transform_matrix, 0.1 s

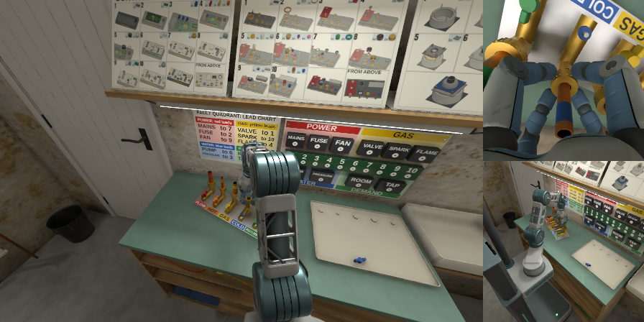R 560 248 90, 0 0 -100, 62 79 0, 32, tips 0 -25 158, 26 0 158, 0 26 158, -25 0 157. Base. Camera 25 180 734, 78 15 -61, 19 -98 0
matrix: -0.785 0.619 0.001 0.560 0.619 0.785 0.000 0.248 -0.001 0.001 -1.000 0.090; gripper: 0.032; thumb: 0.000 -0.025 0.158; index: 0.026 0.000 0.158; middle: 0.000 0.026 0.158; ring: -0.025 0.000 0.157
base: 0.000 0.000 0.000

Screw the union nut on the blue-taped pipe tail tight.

matrix: -0.734 0.679 0.001 0.559 0.679 0.734 0.000 0.248 -0.001 0.001 -1.000 0.090; gripper: 0.020; thumb: 0.000 -0.018 0.154; index: 0.014 0.000 0.153; middle: 0.000 0.014 0.153; ring: -0.014 0.000 0.152
